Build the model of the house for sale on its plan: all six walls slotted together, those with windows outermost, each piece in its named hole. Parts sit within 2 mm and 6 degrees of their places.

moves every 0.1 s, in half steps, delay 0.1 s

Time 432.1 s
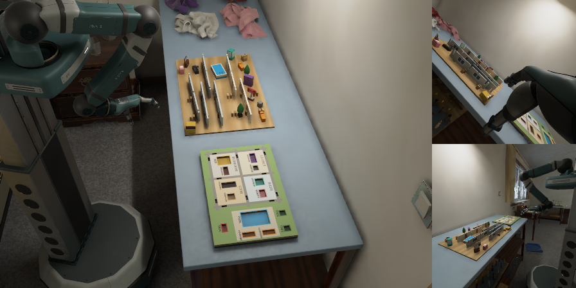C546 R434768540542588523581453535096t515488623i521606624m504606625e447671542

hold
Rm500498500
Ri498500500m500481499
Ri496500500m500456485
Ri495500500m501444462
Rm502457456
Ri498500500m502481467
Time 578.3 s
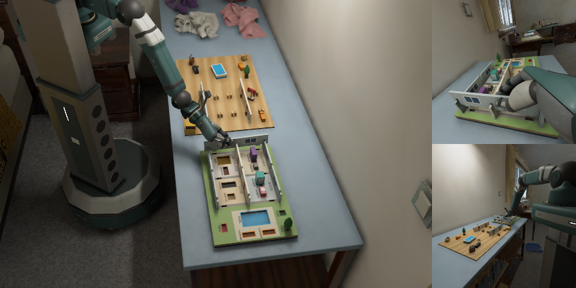C546 R515785522580560504506500400000t514539624i523554626m506555625e428687584

R500516500
R500514500
R500510500
R500510500
R500508500498498504500t504520492
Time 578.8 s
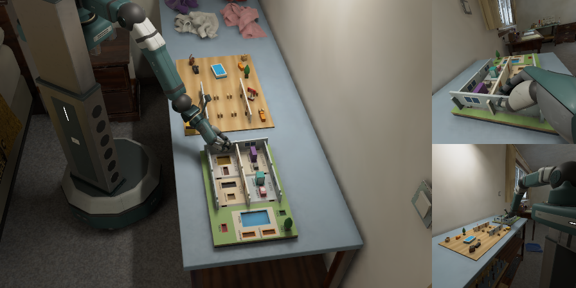C546 R515789522580560504506500400000t514539624i523554626m506555625e428691584

R502506502497496506500
R502502502497496506500
hold
hold
Rt502515495i499491497m500493497
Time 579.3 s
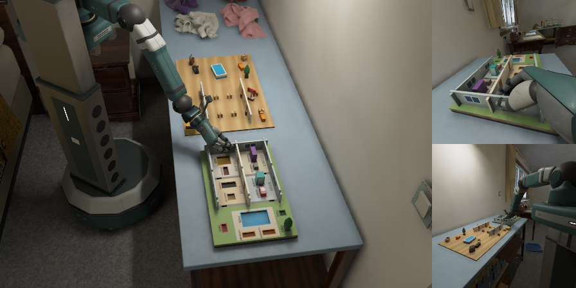C546 R516791522577563505508499400000t515539625i523554626m506555625e428692584

Rt501505499i500497499m500498499
Rt500499500i500501500m500501500
Rt500497500i499504500m500503500
Rt500496500i499505500m500505500
R500500500t501495499i500507499m500506499
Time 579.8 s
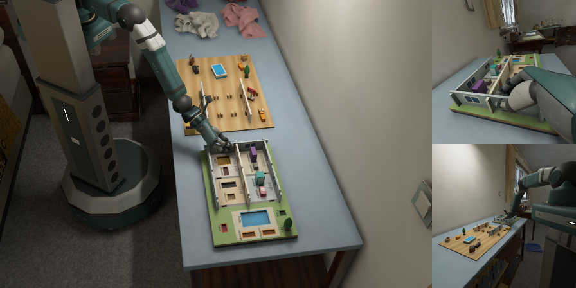C546 R516791522577563505508499400005t514537625i524556626m506557626e428692584

Rt501497500i500504500m500503500
Ri500501499m500501500
Ri500499500m500499500
hold
R500496500
R500480500
R500462500
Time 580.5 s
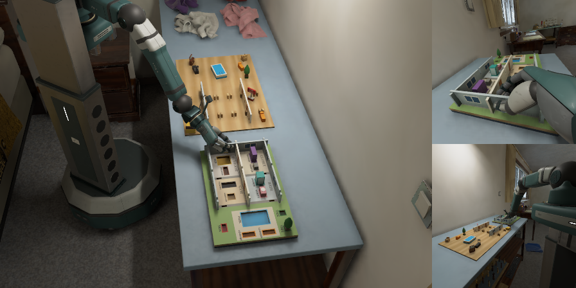C546 R516791522577563505508499400013t515533625i524560626m506561625e428692584

R500442500
R500434500
R500452500
hold
hold
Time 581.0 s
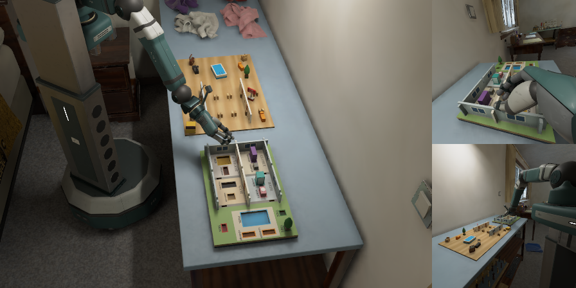C546 R515778522577563505508498400013t515533625i524560626m506561625e427681585

hold
Rt500499500i500502501m500499500
Rt500490502i500513503m500494496
Rt499474502i498529502m499482476
Rt500462499i496538498m499484461
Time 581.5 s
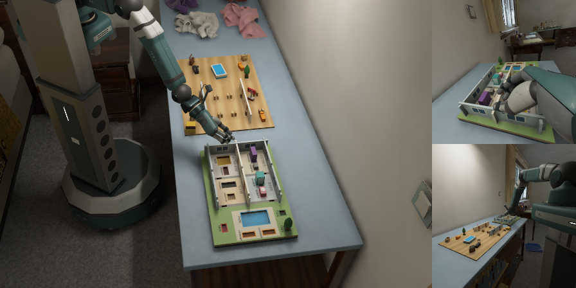C546 R515778522577563505508499400020t515528626i524568628m506557623e427681585

Rt500464496i492532495m500492459
Ri494519496m501499475
Ri495508497m501499489
Ri498502499m501500495
hold
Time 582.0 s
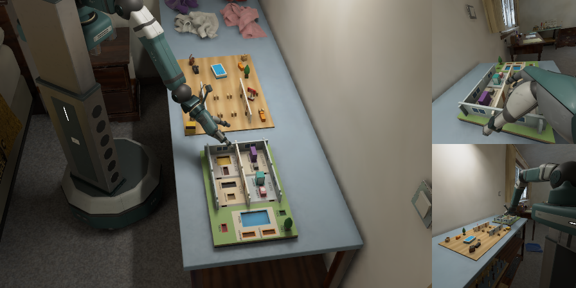C546 R516778522577563505508499400071t515488623i516605624m506543577e427681585

hold
R486496485497496512500t500516502i500483502m500500499
R475494471493492525500t500517502i500482502
R472492465491488531500t500515501i500484501
R474496469492486533500t500510500i500488500
R479496470492484533500t500510500i500488500
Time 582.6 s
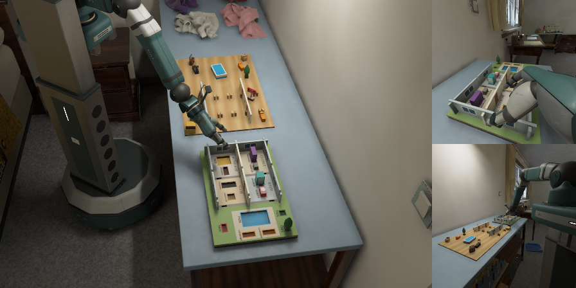C546 R511778518568573506513496401048t515503625i515588625m506543574e425678583

R479496470494482533500t500513500i500488500
R479496470496482533500i500495500
R479496470496482533500t500499500
R474498465496480533500t501507499i501489499m500500499
R470500463497482528500t500503500i500498500m499500500
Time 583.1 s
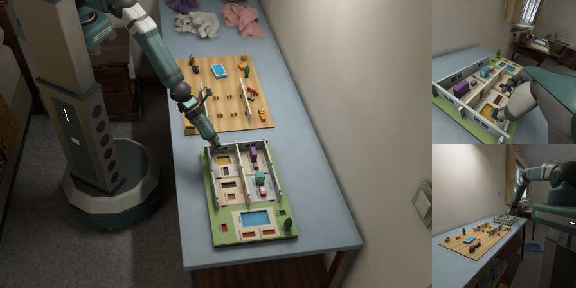C546 R505778511542590510529497404028t515516625i515576625m506543574e422678580

R479500474498488518500m499500500
Rm500500501
Rt500501500
hold
hold
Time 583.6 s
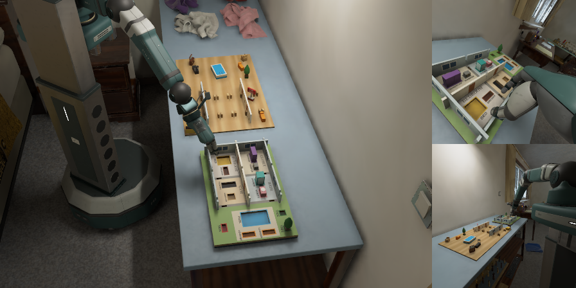C546 R501778506528595511537500407024t515520625i515574625m506543575e421680578

hold
B500500503
B500500511
B500500525
R500500502 B500500540
B500500552
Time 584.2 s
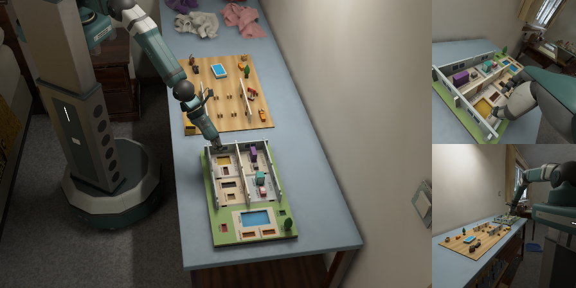C546 R506778512528595512541500409024t515520625i515574625m506543575e422680580

R500500502 B500500562
B500500570
R500500502 B500500577
B500500580
R500498502 B500500581
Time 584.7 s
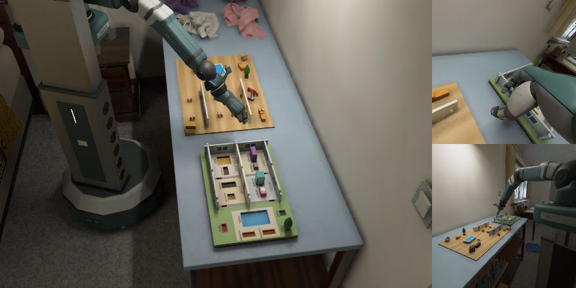C546 R528778551524595519562500421024t515520625i515574625m506543575e430680596

B500500579
B500500575
R500500500 B500500568
B500500559
R500500498 B500500548
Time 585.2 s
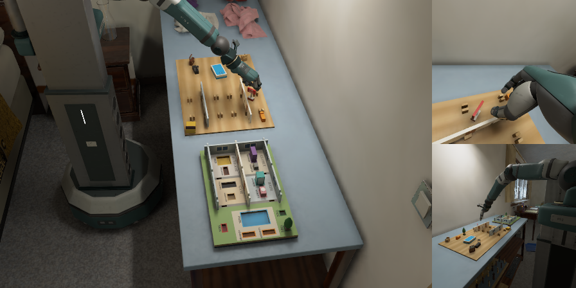C546 R542778599518595524580500440024t515520625i515574625m506543575e436680618

B500500536
R500500498 B500500523
B502500509
R500500498 B510500501
B525500498
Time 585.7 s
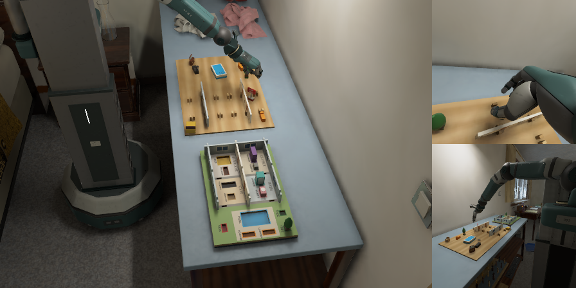C546 R543778617516595526585500448024t515520625i515574625m506543575e436680627

B541500499
B552500499
B554500500
B549500500
B537500500
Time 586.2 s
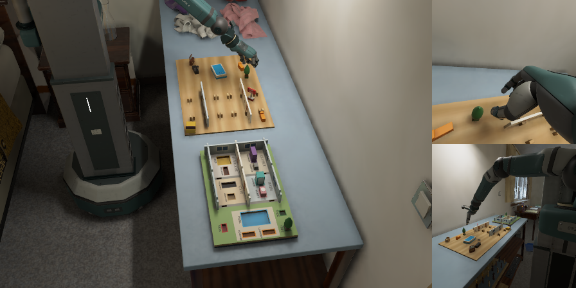C546 R540778639516595526585500448024t515520625i515574625m506543575e433680647

B520500500
hold
hold
hold
hold
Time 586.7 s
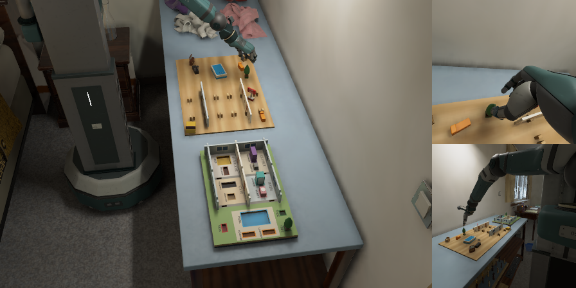C546 R539778645516595526585500448024t515520625i515574625m506543575e432680656

hold
hold
R500530500
R500558502
R498568502
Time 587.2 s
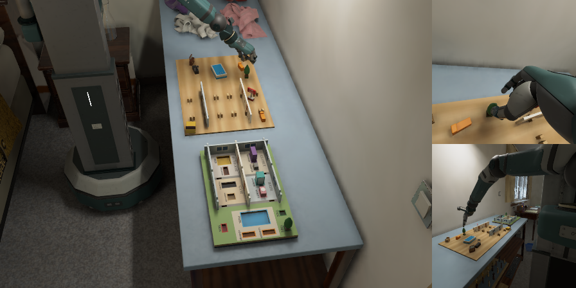C546 R539781646516595526585500448024t515520625i515574625m506543575e432681656

R500554500
R498540500
R500528500
R500516500
hold
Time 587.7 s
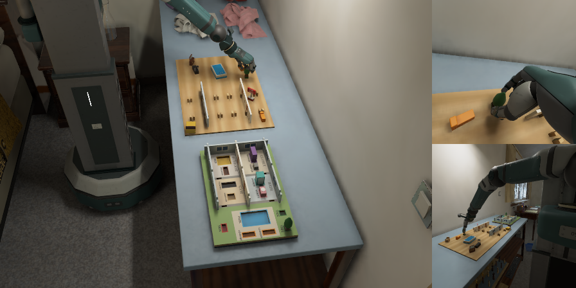C546 R539793646516595526585500448024t515520625i515574625m506543575e433692656

hold
hold
Rt500506500i500495500
hold
Rt500506500i500495500
Rt500505500i500495500
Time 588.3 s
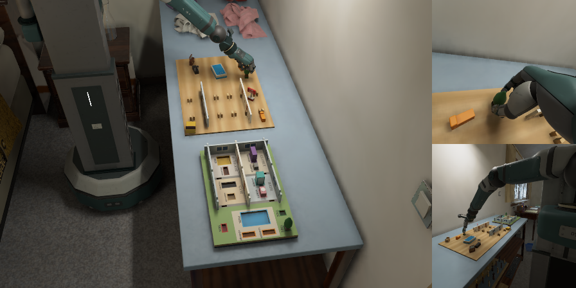C546 R539793646516595526585500448017t515525625i515570625m506543575e433693656

Rt500505500i500495500
Rt500505500i500495500
Rt500502499i500498499
Rt500506498i500494498m500500498
R500496500t500507498i501492498m500500497
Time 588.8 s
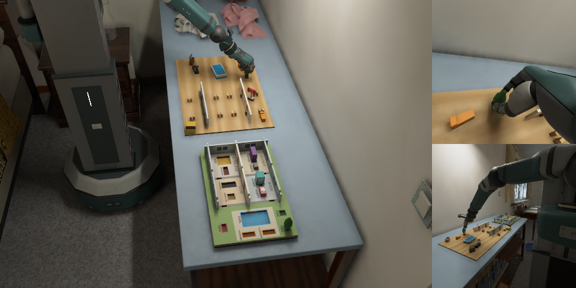C546 R539793646516595526585500448012t515528625i515567626m506543575e433693656

R500476500t500508498
R500452502m500500497
R497428508500498500500m500500497
R492414521500496500500m500500497
R487416544500494500500
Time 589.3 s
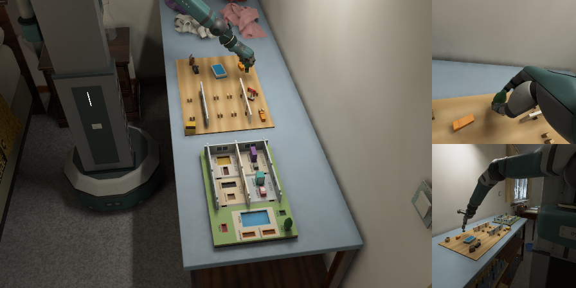C546 R539782647516595526586499448011t515529624i515566625m506544570e433685657

R479430567500490500500m500500497
R473458586500488502500
R471480596500486502500
R469496600500484500500m500500497
R470498594500484500500
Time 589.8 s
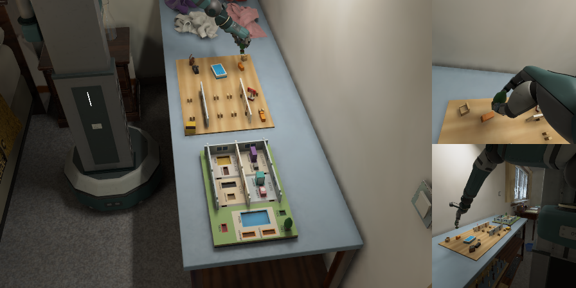C546 R533770666514595527590499457011t515529624i515566625m506544567e429668664

R481500563
R493500527m500501499
hold
hold
hold
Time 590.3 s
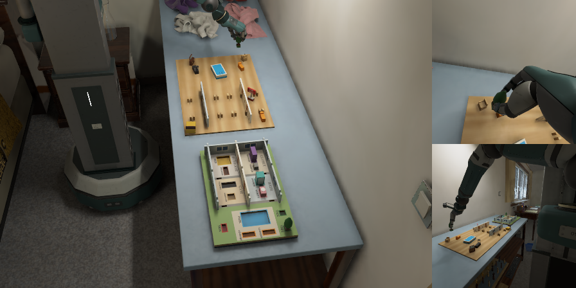C546 R530770676512595528593500462012t515529624i515566625m506544564e428664670

hold
B499500500
B495500500
B490500500
B484500500
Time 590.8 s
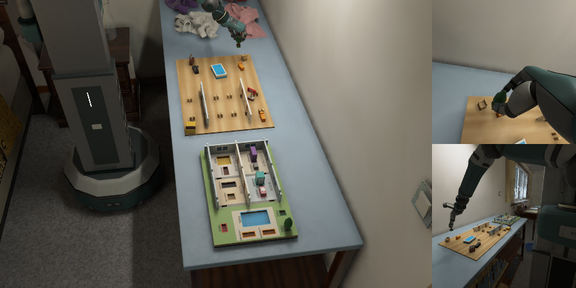C546 R530770676512595528592500462012t515529624i515566625m507545564e428664669

B478500500
B473500500
B468500501
B463500501
B457500501
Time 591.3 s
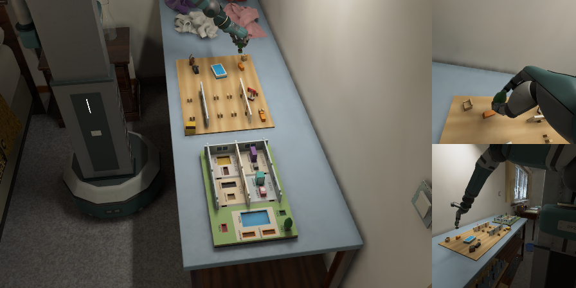C546 R532770663512595528593500462012t515529624i515566625m507545564e430664658

R500500498 B453500500
B448500500
B445500501
B441500501
B437500501
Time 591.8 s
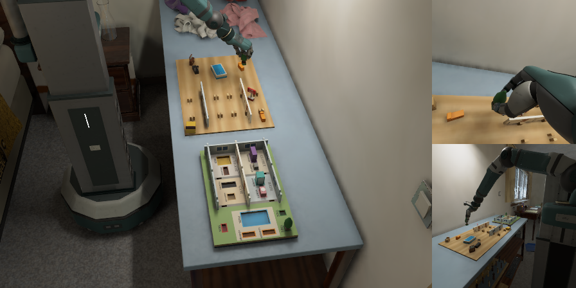C546 R535770638512595528593500462012t515529624i515566625m507545564e433664633

B434500501
B431500501
B428500501
B426500501
B423500501
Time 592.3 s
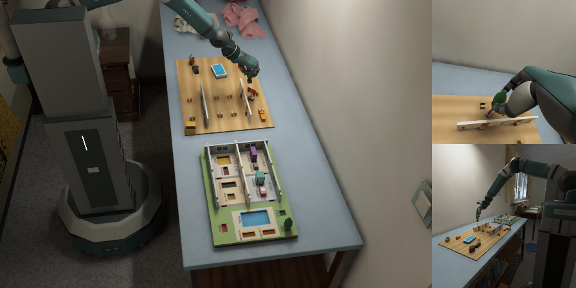C546 R540770603512595528593500462012t515529624i515566625m507545564e438664600

B423500501
B421500501
B421500501
B420500501
B421500501
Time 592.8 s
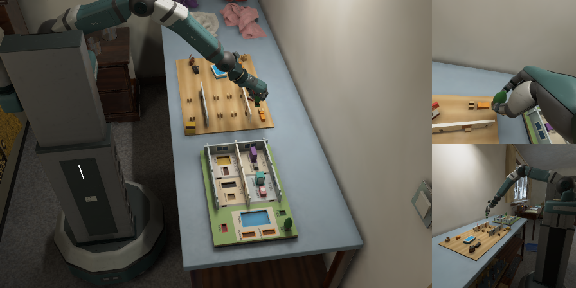C546 R546770564512595528593500463012t515529624i515566625m507545564e443664561

B421500501
Rt502507498 B423500500
B424500500
B425500501
B427500501
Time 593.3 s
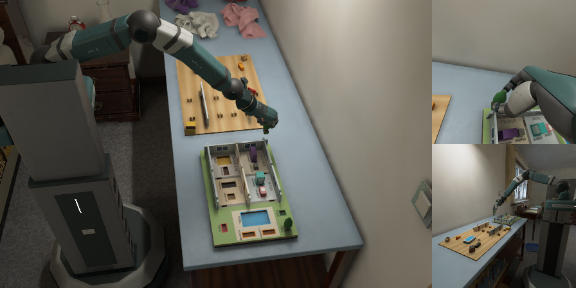C546 R551770525512595528593500463012t516529624i515566625m507545564e449664521

B429500501
B433500501
Rt500507499 B437500501
B440500501
B443500501
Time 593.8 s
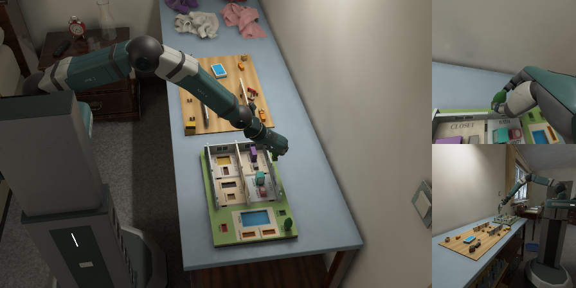C546 R556770491512595528593500463012t516529624i515566625m507545564e454664486

B447500501
B452500500
B457500500
B461500500
B466500500
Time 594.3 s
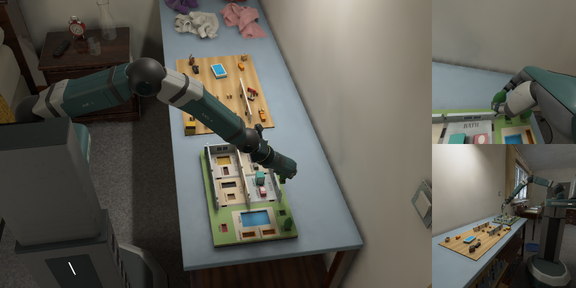C546 R560770467512595528593500463012t516529625i515566625m507545564e458664461

B472500500
B477500500
B483500501
Rt499507498 B489500500
B494500500
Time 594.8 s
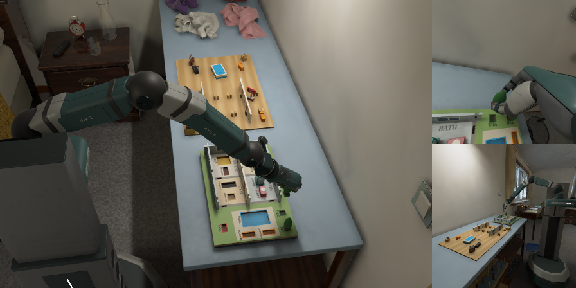C546 R562770455512595529593500464012t516529625i515566625m507545564e460664447

hold
hold
R500502498
R495510491
R490522485498500500500
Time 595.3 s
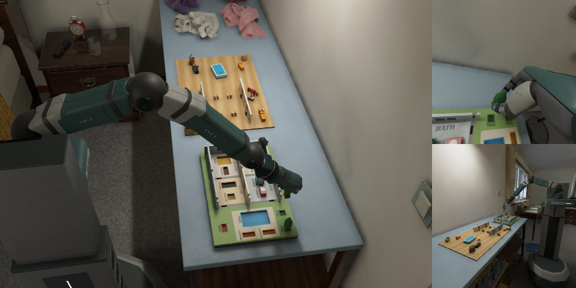C546 R562770454512595528593500463012t515529624i515566625m507545564e461664445

R490544487
R495564492
R500572496
R500566498
R498542498
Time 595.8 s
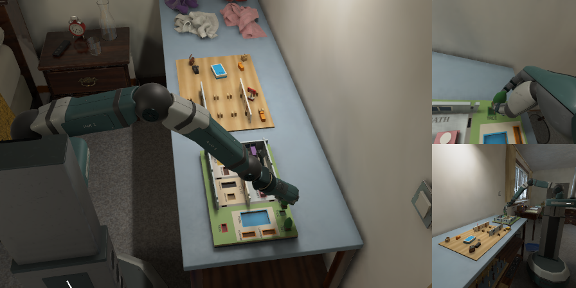C546 R561784451511596527593500463012t515529624i515566625m507545564e463672444

hold
hold
hold
R500506500
R500512498
R500514498
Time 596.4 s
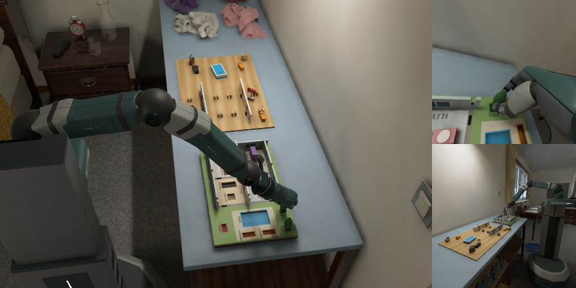C546 R561788451512595527593499463012t515529624i515566625m507545564e464676444

R500512500
R500510500500500500500
R500510500
R500510500
R500510500
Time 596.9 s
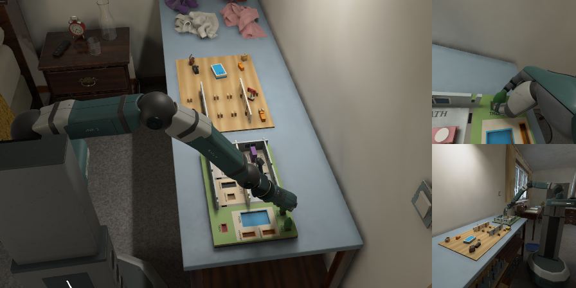C546 R561791451511596527593499463012t515529624i515566625m506545564e465679444

R500506500
hold
hold
Rt500503499i500496499
Rt499500500i500499500
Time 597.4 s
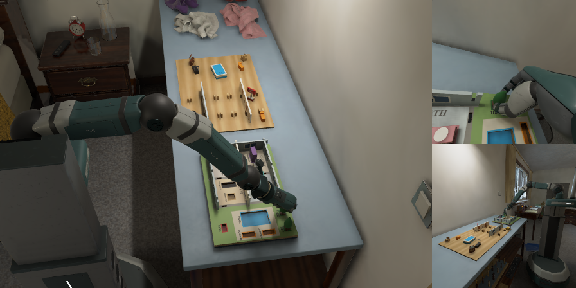C546 R561792451511596527593499463012t515529624i515566625m506545564e465680444

Rt500498500i500502500
Rt500496500i500505500
Rt500494500i500506500m500499503
Ri500504500m500499506
Rt500497500m500499507
Rt500499500m500500506
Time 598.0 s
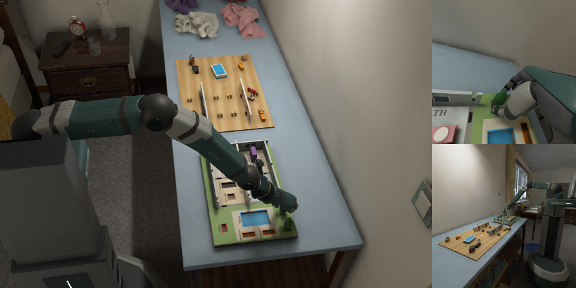C546 R561792451511596527593499463020t515523624i515572626m507544567e465680444

Rm500500505
Ri500499500
R500490500
R500474500
R500454500
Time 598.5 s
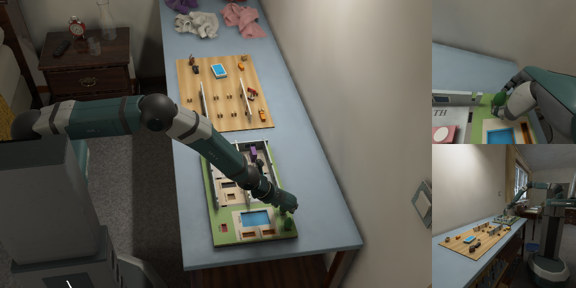C546 R561792451511596527593499463021t515522624i515572626m507543574e465679444

R498438500
R500442500
R500468500
hold
hold
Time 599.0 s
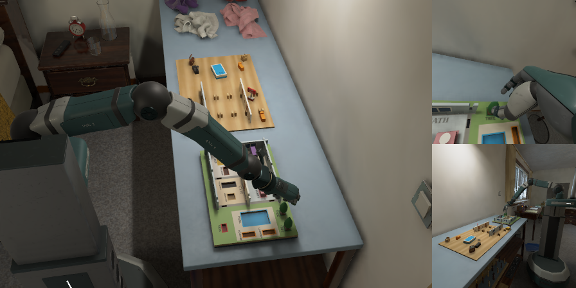C546 R561780451512596527593499463021t515522624i515571626m507543574e463670444

hold
R474494519502500500500t501505500i500495500
R448488538506500497500
R426486555508500495500t500505500i500494500
R414492562509500495500t500501500i500498500
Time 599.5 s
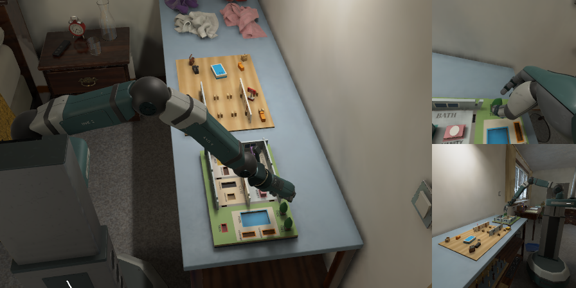C546 R556779454512595529593499463016t515525624i515568626m507543574e461666446

R411498566511500495500t500508498i501491498m500500499
R411500566513502494500t500502500i500499500m500500501
R411502566515502494500t500507498i500493498m500500499
R411502566515500494500t500497501i499502501m500500501
R411502568516500496500t500498501i500503501
